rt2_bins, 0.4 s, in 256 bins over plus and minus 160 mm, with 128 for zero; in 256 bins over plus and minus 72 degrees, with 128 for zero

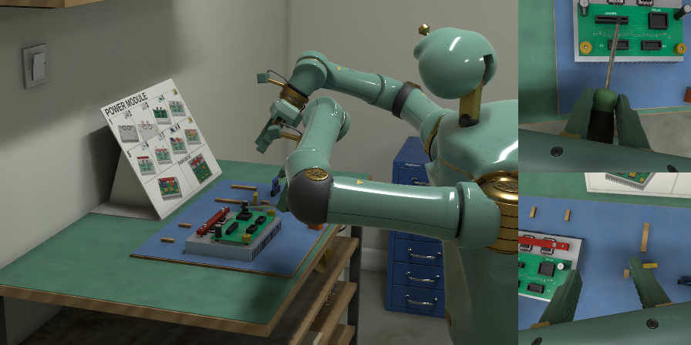R 546 -409 183, 54 6 -84, 8 -100 -2, 56. L 484 -118 136, 35 -26 -90, -51 -86 5, 26. Camera 491 1568 702, 3 -96 -29, -100 -3 1

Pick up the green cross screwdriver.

0 117 173 139 135 118 158 126 126 149 143 131 133 181 221
